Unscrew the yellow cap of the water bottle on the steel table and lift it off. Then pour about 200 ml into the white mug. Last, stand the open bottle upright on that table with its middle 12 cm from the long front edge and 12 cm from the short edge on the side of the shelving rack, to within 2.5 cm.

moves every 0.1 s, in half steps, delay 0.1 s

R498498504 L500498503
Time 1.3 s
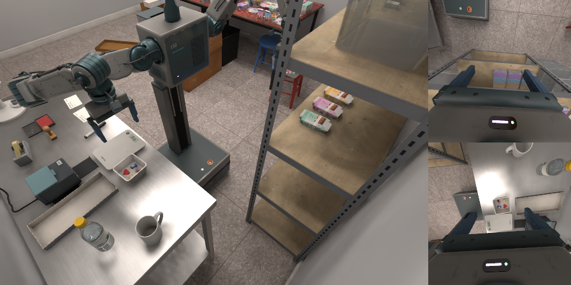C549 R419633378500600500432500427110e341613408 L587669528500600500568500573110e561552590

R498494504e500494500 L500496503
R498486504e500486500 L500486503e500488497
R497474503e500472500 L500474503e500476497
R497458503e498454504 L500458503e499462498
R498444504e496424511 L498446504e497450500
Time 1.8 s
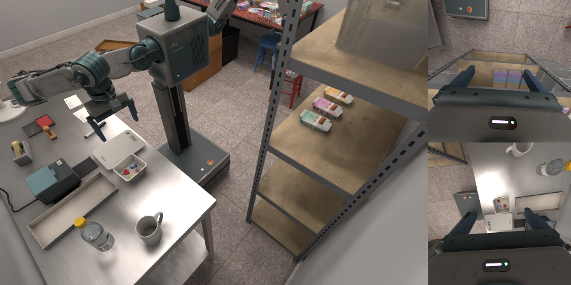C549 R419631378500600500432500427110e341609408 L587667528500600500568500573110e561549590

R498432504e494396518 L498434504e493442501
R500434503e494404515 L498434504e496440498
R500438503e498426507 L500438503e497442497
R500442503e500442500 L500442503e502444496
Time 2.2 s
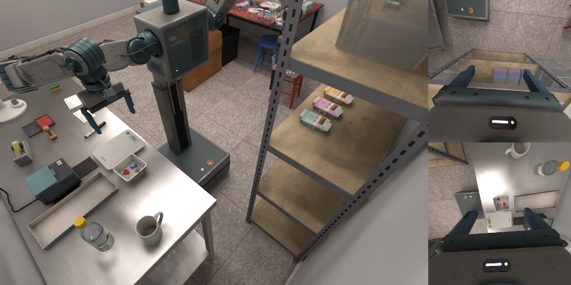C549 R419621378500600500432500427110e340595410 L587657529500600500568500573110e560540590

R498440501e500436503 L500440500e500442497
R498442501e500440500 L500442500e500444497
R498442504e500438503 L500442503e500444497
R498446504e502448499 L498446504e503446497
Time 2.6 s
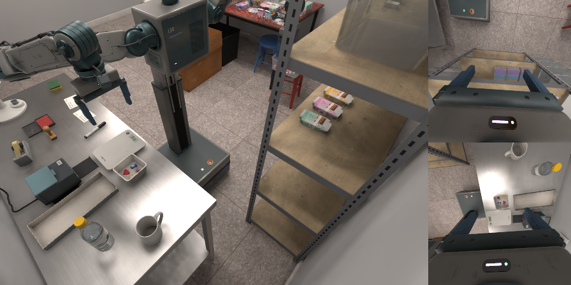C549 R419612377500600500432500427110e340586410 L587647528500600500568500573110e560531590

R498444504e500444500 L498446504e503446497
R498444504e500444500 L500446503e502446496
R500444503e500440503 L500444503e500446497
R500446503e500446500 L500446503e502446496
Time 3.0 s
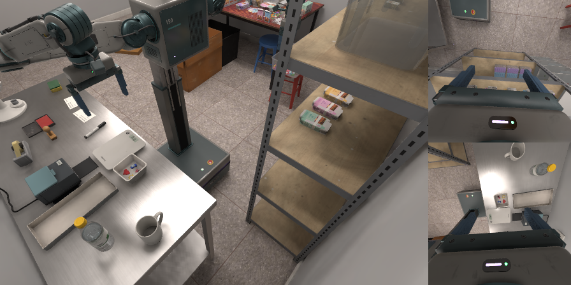C549 R419603378500600500432500427110e340577410 L587639528500600500568500573110e560522590

R498444504e502446499 L500444503e503446497
R498444504e502446499 L498444504e502444496
R498440504e500440500 L500442503e500444497
R498444504e502450496 L500446503e502444496
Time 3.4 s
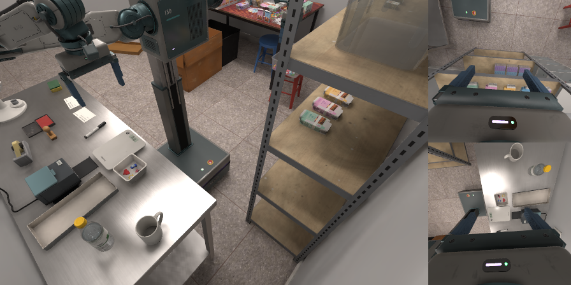C549 R419594378500600500432500427110e340568410 L587630528500600500568500573110e560513590

R497452503e506480485 L500454503e508448494
R497466503e507498484 L500468503e508460494
Re505504488 L498482501
L498492501
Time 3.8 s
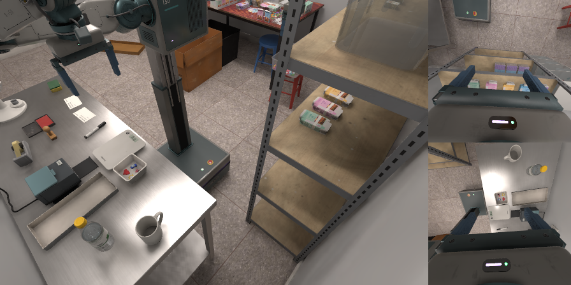C549 R419587378500600500432500427110e341566408 L587623529500600500568500573110e561506590

hold
hold
R498496507
hold
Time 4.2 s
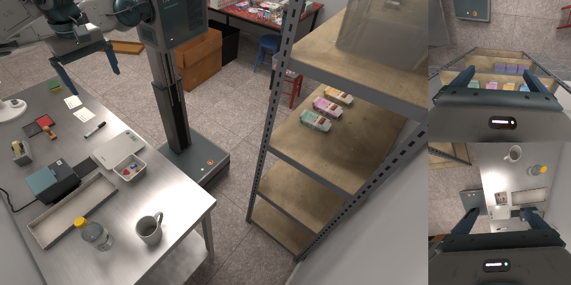C549 R419587377500600500432500427110e341567408 L587623528500600500568500573110e561506590

R498498504500500500486
R503508497497502500500
R508522491496504501500
R519548482493508501500
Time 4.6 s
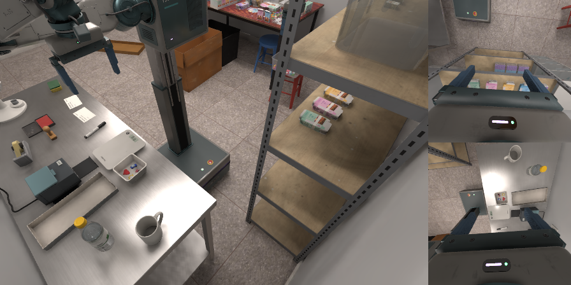C549 R419587378500600500431500427110e341566408 L587623529500600500568500573110e561506590

R527576473491514502500
R536600468487518500500e524572470
R539616465483520501500e519558476
R540626470482520500500e524584475
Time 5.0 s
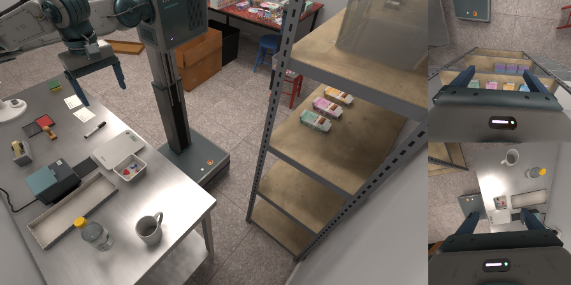C549 R423597373499600496427496432096e344572405 L587623528500600500568500573110e561506590

R537628472479522499500e526604481
R533632478476524499500e523618487
R527632480472528497500e523618497
R519626485469532497500
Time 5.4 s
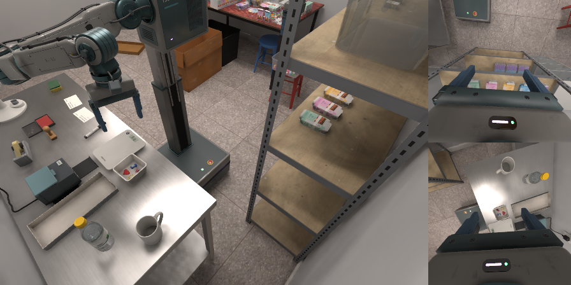C549 R431621367497599483418488444096e348592401 L587623528500600500568500573110e561506590

R510616487468534495500
R500598487468536495500
R491586486466538494500
R483576486465538492500
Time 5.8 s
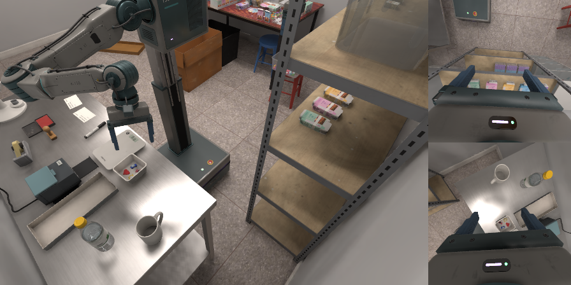C549 R433639365495595469410482461096e349603403 L587623528500600500568500573110e561506590

R476568483465536492500
R469560481462534492500
R465556480462532492500
R458552478461530491500
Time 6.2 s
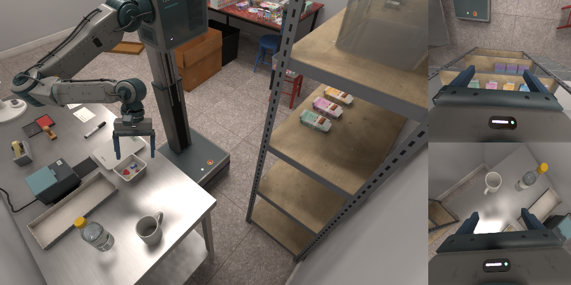C549 R429652361489586450403480487096e346611408 L587623528500600500568500573110e561506590

R454550476460528489500
R446546472458526490500
R442544470455524490500
R431544466455522490500
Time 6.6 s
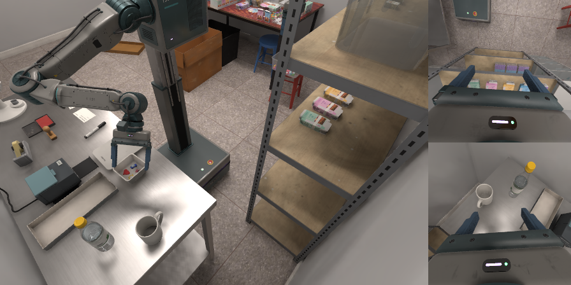C549 R423660357485576436401484505096e343611411 L587623528500600500568500573110e561506590

R423544463453520490500
R413544458455516490500
R409544459457512492500
R414536462464508494500
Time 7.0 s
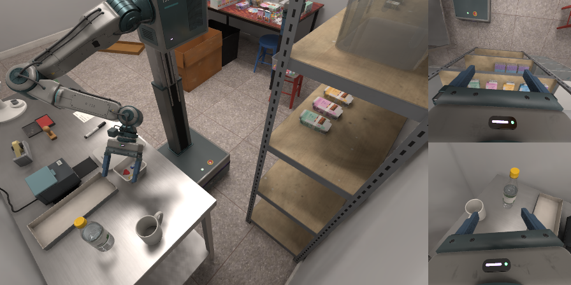C549 R409669350480556420402494521096e337607416 L587623528500600500568500573110e561506590

R429528473471504496500
R452516483480502498500
R474508493
hold
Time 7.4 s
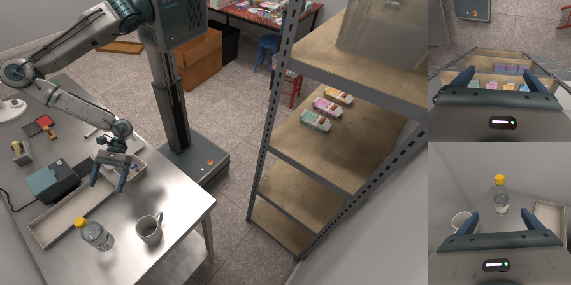C549 R398674345479543412403500524096e335605418 L587623528500600500568500573110e561506590

hold
hold
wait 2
R498494504
R498492504
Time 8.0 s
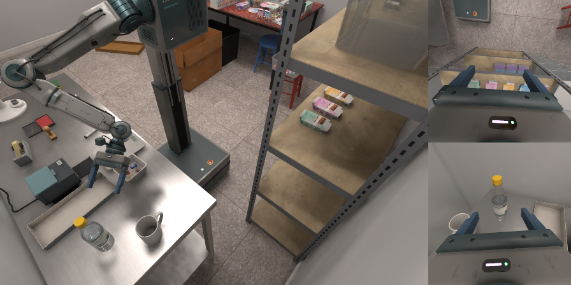C549 R398674345478542412403500524096e335606418 L587623528500600500568500573110e561506589

hold
hold
hold
R496508493
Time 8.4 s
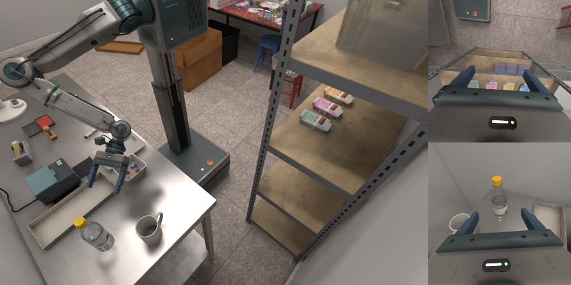C549 R398674345479542412403500524096e335604417 L587623528500600500568500573110e561506589

R493522479
R489544462
R487562446
R484578430
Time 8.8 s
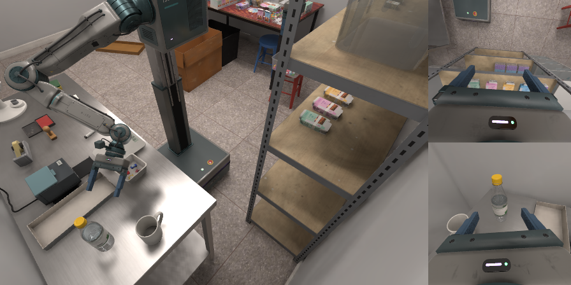C549 R397677342478542412403500524096e334612421 L587623528500600500568500573110e561506590

R482586416
R482584406
R481576402500498500500
R480560410
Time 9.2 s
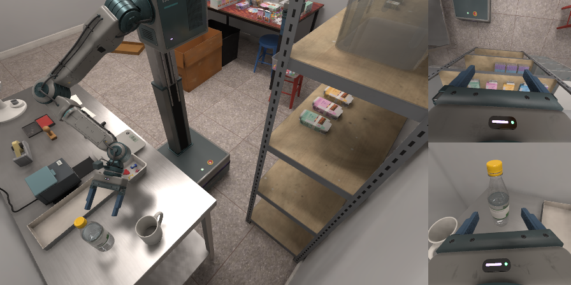C549 R394692327478542412403500524096e343638431 L587623528500600500568500573110e561506589

R482544422500498500480
R483530439
R487520453
R490510472
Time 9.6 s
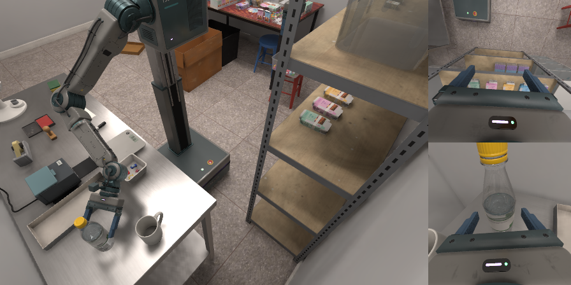C549 R391699315479542412403500523096e349644430 L587623528500600500568500573110e561506590

hold
hold
R500498503499500498481
hold
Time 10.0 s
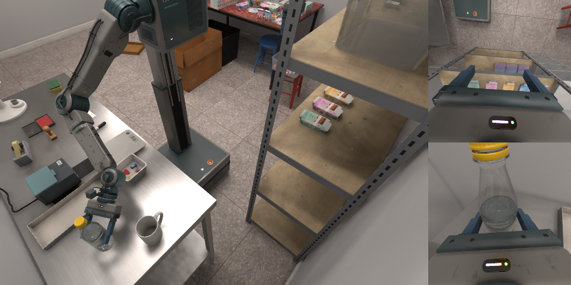C549 R390701311479542412403500523066e352646429 L587623528500600500568500573110e561506590

R500498503500500500493
hold
hold
R500498503500500500490
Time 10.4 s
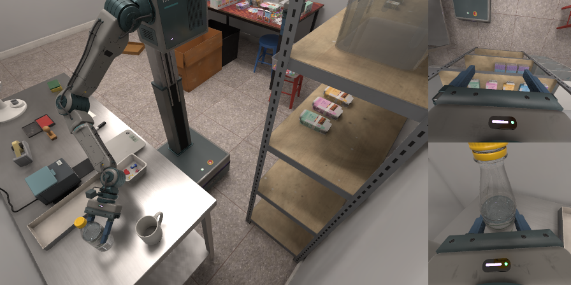C549 R390701312479542412403500523057e352646429 L587623528500600500568500573110e561506590

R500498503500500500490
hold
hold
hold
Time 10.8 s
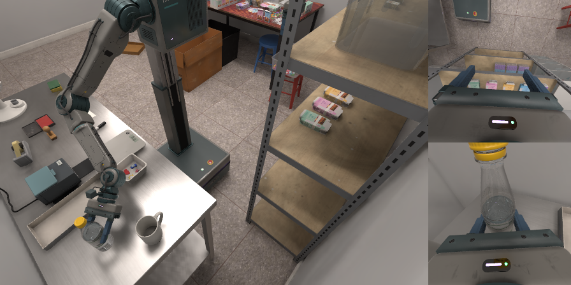C549 R390701312479542412403500523054e352646429 L587623528500600500568500573110e561506590

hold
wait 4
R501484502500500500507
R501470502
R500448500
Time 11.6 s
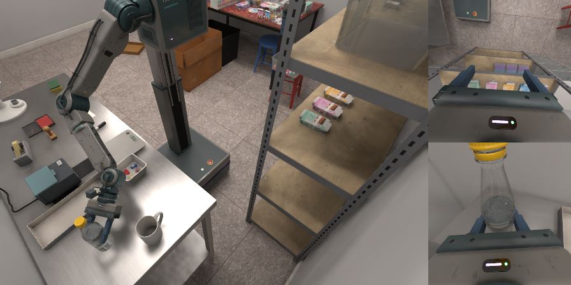C549 R390701312479542412403500523054e352646429 L587623528500600500568500573110e561506590

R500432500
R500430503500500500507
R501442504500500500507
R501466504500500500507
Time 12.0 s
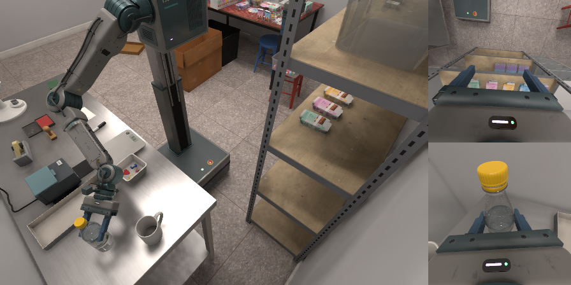C549 R390691311479542412403500523060e346637425 L587622528500600500568500573110e561506590

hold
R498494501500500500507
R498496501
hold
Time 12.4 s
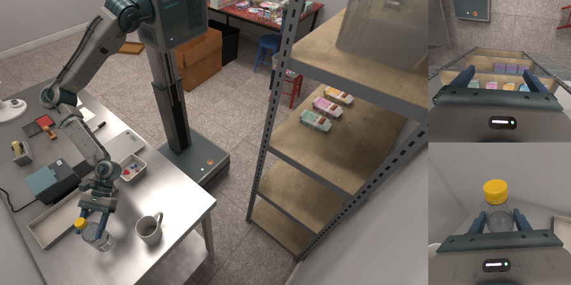C549 R390689311479542412403500523061e346635424 L587623528500600500568500573110e561506590

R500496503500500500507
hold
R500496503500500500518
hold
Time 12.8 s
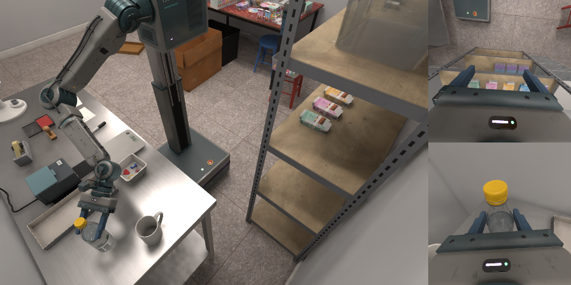C549 R390689311479542412403500523060e346635424 L587623528500600500568500573110e561506590

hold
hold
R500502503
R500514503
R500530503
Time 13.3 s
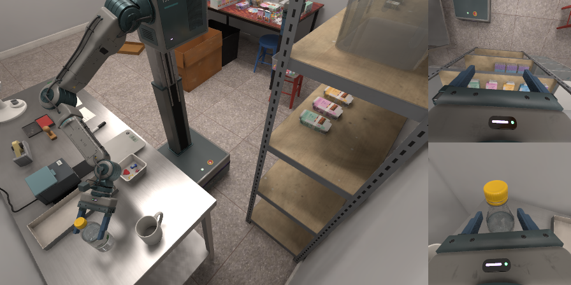C549 R390689311479543412403500523078e346636425 L587623528500600500568500573110e561506590

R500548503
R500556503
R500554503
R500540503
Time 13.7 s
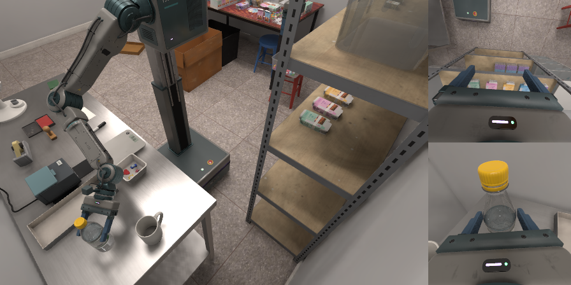C549 R390695311479543412403500523078e349641427 L587623528500600500568500573110e561506590

R500522503
hold
hold
R500498503500500500496
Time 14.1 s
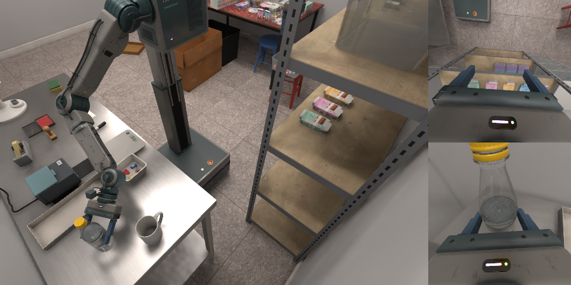C549 R390701311479543412403500523078e352646429 L587623528500600500568500573110e561506590

hold
hold
hold
R500496503499500498496
hold
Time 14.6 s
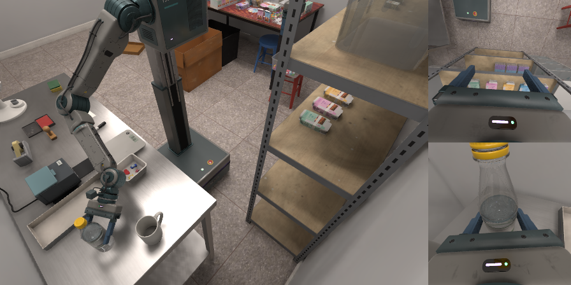C549 R390701311479543412403500523074e352646429 L587623528500600500568500573110e561506590

R500496503500500500496
hold
R498496501500500500496
hold
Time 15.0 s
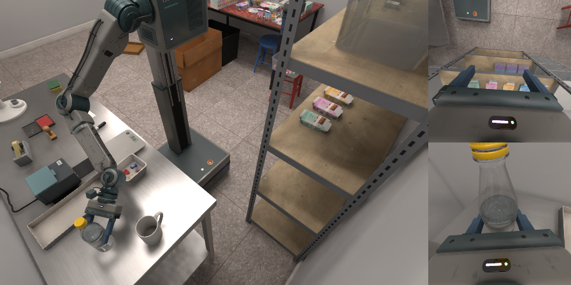C549 R390701311479543412403500523062e352646429 L587623528500600500568500573110e561506590

R498496501500500500496
hold
R500498503500500500496
hold
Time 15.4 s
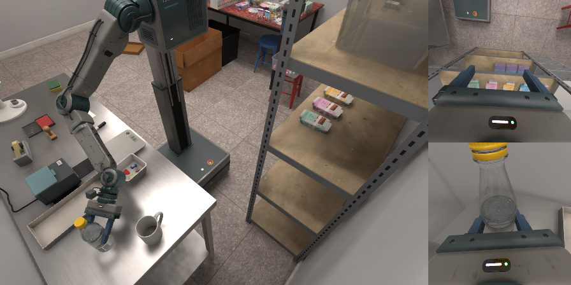C549 R390701311479543412403500523060e352646429 L587623528500600500568500573110e561506590

R500498503500500500496
hold
R500498503500500500496
hold
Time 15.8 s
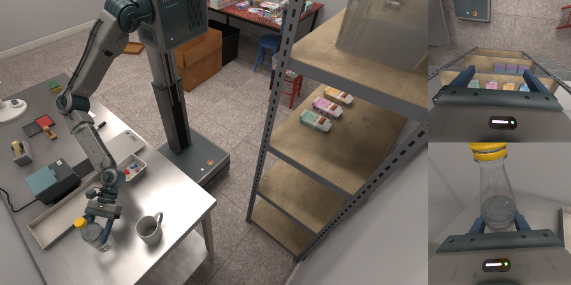C549 R390701311479543412403500523057e352646429 L587623528500600500568500573110e561506590

R500498503500500500506
hold
R500496503500500500506
R500488503
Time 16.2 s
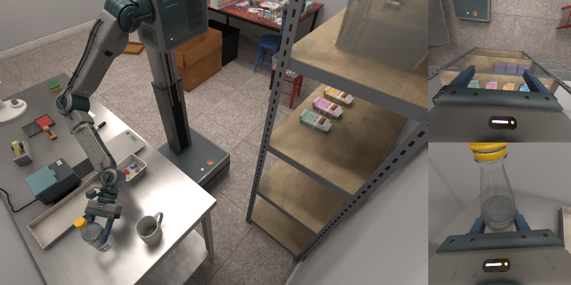C549 R390701311479542412403500523056e352646429 L587623528500600500568500573110e561506590

R500474503
R498452501
R498434501
R500432503
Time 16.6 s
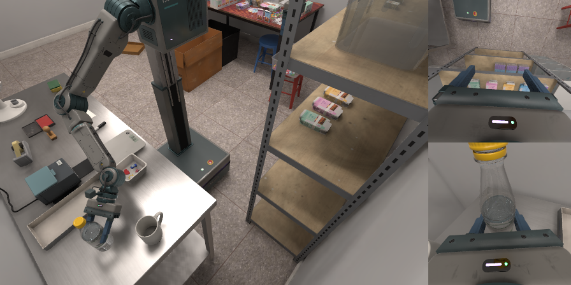C549 R390698311479543412403500523056e349642427 L587623528500600500568500573110e561506590

R501438504
R501458504
R501474504
hold
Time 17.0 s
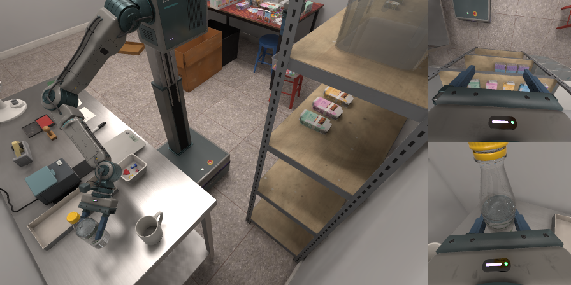C549 R390689311479543412403500523056e346635424 L587622528500600500568500573110e561506590

hold
hold
hold
hold
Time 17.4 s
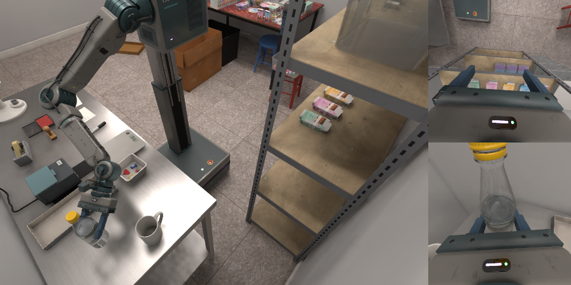C549 R390689311479543412403500523056e345635424 L587623528500600500568500573110e561506590

hold
R501492504
hold
hold
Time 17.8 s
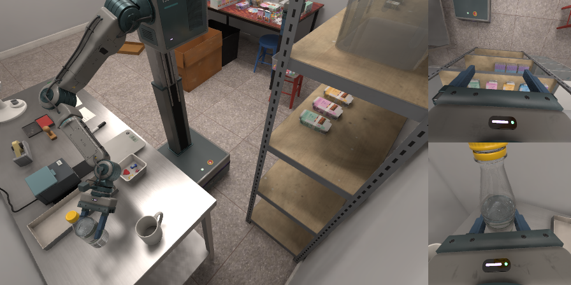C549 R390689311479543412403500523056e345635424 L587623528500600500568500573110e561506590

R514486514497496500500 L501496507497506500460
R532476526497492500500 L500494510493512501460
R558458543496482498500 L501492514488522502460
R578444557496476498500 L502492519486530501500
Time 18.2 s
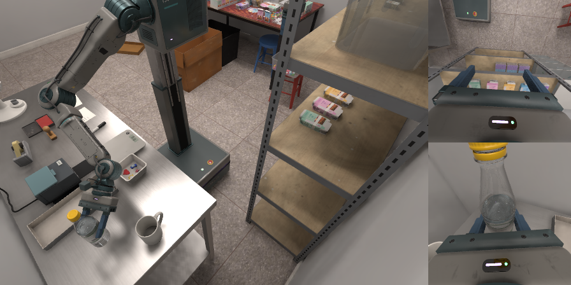C549 R393687313481542411402500521056e344633425 L587622528500600499571501570110e561508594

R597432570496470498500 L501492520482538500500
R608430577496466498500 L501494517480542498461
R614434582496462501500 L500498513479544497500
R618446587496460501500 L500502510479546497500
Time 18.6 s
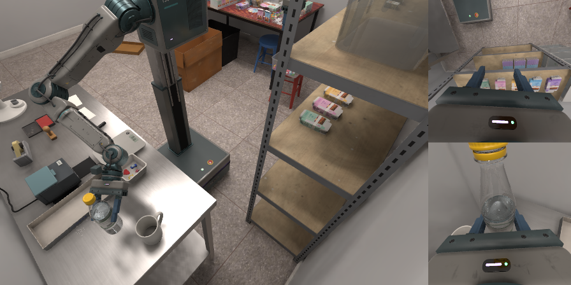C549 R408678324497540409400502504056e340625423 L587621531499599489584507554059e563517610

R622462591497456503500 L498508504478546495500
R623474596497454503500 L497514503479546494500
R623490598498452504500 L496520501481546492500
R620506601498450504500 L494524499480546491500
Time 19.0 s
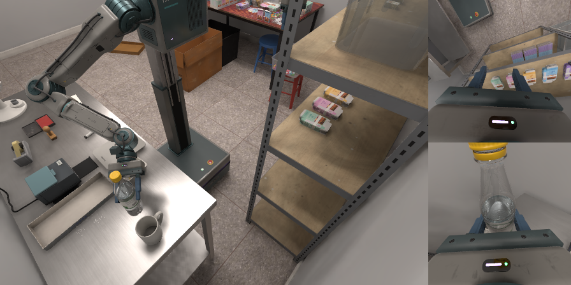C549 R428672338518539410402500480056e339629427 L587623531497597478595510529059e566531623

R617520601499450506500 L492530496481546490500
R612532602501448507500 L491536495480544488500
R611540603501448507500 L489544493480544488500
R608546603500448510500 L488552492480544488500
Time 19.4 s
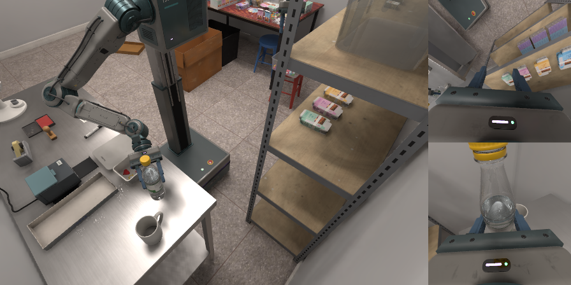C549 R447676354541541418411496454056e344644438 L586628530495595468600506503059e568547631

R608550603502448509500 L485566491480544488500
R605554602502448509500 L480582491480542488500
R602560602502448509500 L469602494478538489500
R600566602502450509500 L461618496478532492500e490644535
